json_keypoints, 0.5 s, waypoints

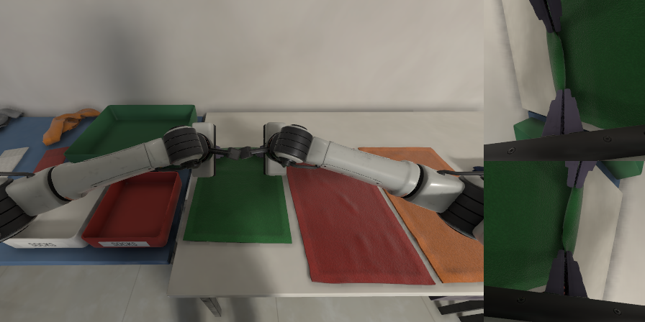R 610 -62 853, 68 14 -72, 73 0 68, 3. L 599 73 861, 68 -14 -72, -72 0 -69, 2. Base. Head 0 46. Camera 151 0 1286, 70 0 -72, 0 -100 0
{"right": {"points": [528.3, -78.7, 939.6, 601.2, -62.0, 845.0, 617.8, -61.9, 860.6]}, "left": {"points": [517.0, 90.0, 947.1, 591.1, 73.2, 853.6, 607.1, 73.3, 868.8]}, "base": [0.0, 0.0, 0.000], "head": [0.001, 0.799]}

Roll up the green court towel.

{"right": {"points": [525.1, -79.0, 935.8, 599.8, -62.3, 842.7, 615.1, -62.3, 857.4]}, "left": {"points": [513.4, 90.3, 942.4, 589.4, 73.6, 850.5, 603.7, 73.7, 864.4]}, "head": [0.001, 0.798]}
